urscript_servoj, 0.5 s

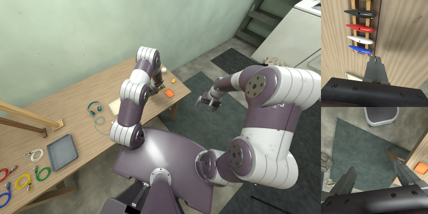R joints -8 7 38 101 0 35 8, 397 -143 243, 0 0 -100, 0 100 0, 94. L joints 3 56 10 96 122 -25 15, 473 287 86, 3 35 -93, -59 -75 -30, 3. Torso joints 761. Camera 3 21 857, 43 16 -89, 34 -94 0
servoj([-0.1387, 0.1256, 0.6557, 1.7565, -0.0007, 0.6053, 0.1401]) # right
rq_move(0) # right
servoj([0.0482, 0.9835, 0.1776, 1.6838, 2.1379, -0.4291, 0.2603]) # left
rq_move(247) # left
set_torso([0.761])

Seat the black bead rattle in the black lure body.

servoj([-0.1401, 0.1272, 0.6553, 1.7547, -0.0022, 0.6054, 0.1425]) # right
servoj([0.3548, 0.6637, 0.8802, 1.2024, 1.5902, 0.2717, 0.6689]) # left
rq_move(246) # left
